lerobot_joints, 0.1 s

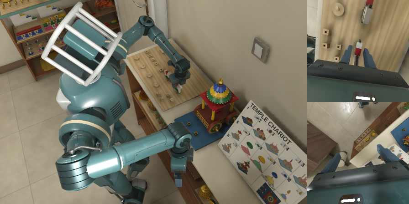R joints -22 135 28 113 -52 74 -143, 392 -277 345, 0 0 -100, 0 100 0, 110. L joints 75 71 -102 113 71 -86 -11, 336 386 70, -18 26 -95, 84 55 0, 34. Torso joints 445. Base. Camera 432 -731 1238, -14 64 -76, 99 11 -9
{"right_j1.pos": -21.9, "right_j2.pos": 135.0, "right_j3.pos": 28.2, "right_j4.pos": 113.0, "right_j5.pos": -51.6, "right_j6.pos": 74.1, "right_j7.pos": -142.7, "right_grip.pos": 100, "left_j1.pos": 74.8, "left_j2.pos": 70.7, "left_j3.pos": -101.9, "left_j4.pos": 112.5, "left_j5.pos": 71.0, "left_j6.pos": -86.2, "left_j7.pos": -10.7, "left_grip.pos": 31, "t1.pos": 445.3, "forward.pos": 0.0, "left.pos": 0.0, "turn_left.pos": 0.0}

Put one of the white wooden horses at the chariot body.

{"right_j1.pos": -22.0, "right_j2.pos": 135.0, "right_j3.pos": 28.2, "right_j4.pos": 113.0, "right_j5.pos": -51.6, "right_j6.pos": 74.1, "right_j7.pos": -142.7, "right_grip.pos": 100, "left_j1.pos": 74.8, "left_j2.pos": 70.7, "left_j3.pos": -101.9, "left_j4.pos": 112.5, "left_j5.pos": 71.0, "left_j6.pos": -86.2, "left_j7.pos": -10.7, "left_grip.pos": 7, "t1.pos": 445.3, "forward.pos": 0.1, "left.pos": 0.0, "turn_left.pos": 0.0}
